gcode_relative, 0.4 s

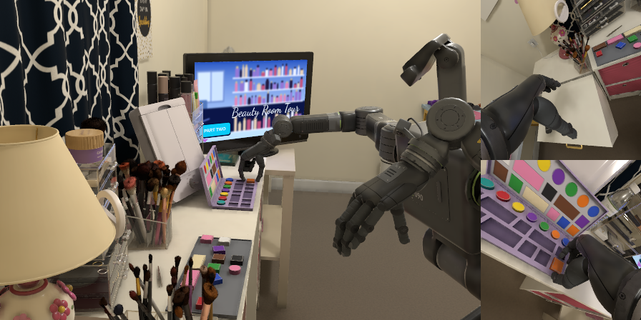R 388 -646 24, 0 0 -100, 95 -33 0, 21, tips 15 21 124, 16 72 125, 6 43 73, -10 41 64, -21 38 57. L 443 306 228, 0 0 -100, -100 0 0, 96, tips 15 12 123, 21 -106 124, 4 -106 125, -13 -107 122, -28 -104 102. Camera 837 956 568, -24 -93 -28, -97 24 3

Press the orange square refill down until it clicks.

T1 G91 G1 X-1.4 Y0.4 Z13.4 A0.0 B0.0 C0.0 S21.4
T1 M100 (ring) 0.1 -1.3 2.8
T1 M100 (little) -0.5 1.0 2.2
